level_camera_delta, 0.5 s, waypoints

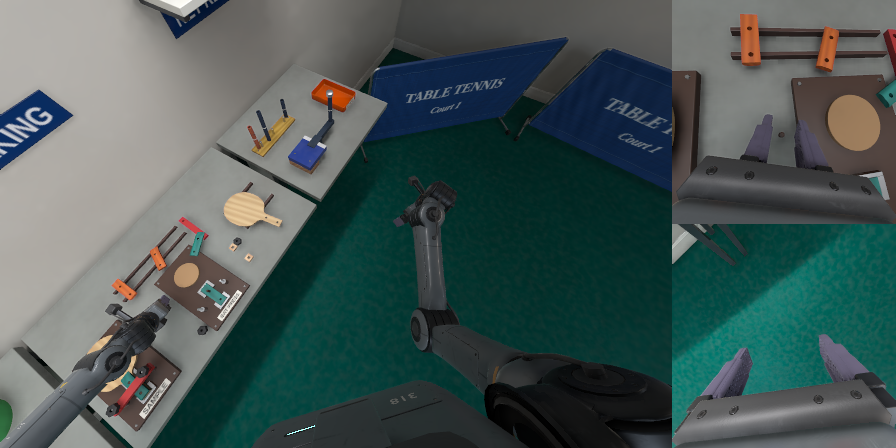R 269 769 334, -13 98 14, 81 2 58, 94. L -610 821 23, -41 81 43, 72 -1 70, 33. Base. Camera 864, 0 93 36, 100 0 0

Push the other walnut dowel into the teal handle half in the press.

R500500500 L500512500500500501491 B500500500
